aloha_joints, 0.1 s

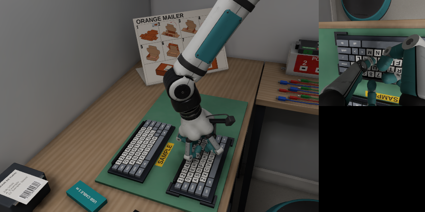R joints -37 66 80 -2 54 -4, 475 303 48, -25 -23 -94, 69 63 -34, 20, tips 0 0 146, 26 -8 108, 16 22 108, -16 21 108, -26 -8 109. Torso joints 865. Camera 269 909 625, 43 -71 -55, -87 -49 -4
[-0.646, 1.154, 1.394, -0.043, 0.940, -0.065, 0.13, 0.000, 0.000, 0.146, 0.026, -0.008, 0.108, 0.016, 0.022, 0.108, -0.016, 0.021, 0.108, -0.026, -0.008, 0.109, 0.865]

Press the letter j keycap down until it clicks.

[-0.646, 1.194, 1.360, -0.043, 0.935, -0.064, 0.13, 0.000, 0.000, 0.146, 0.026, -0.008, 0.108, 0.016, 0.022, 0.108, -0.016, 0.021, 0.108, -0.026, -0.008, 0.109, 0.865]
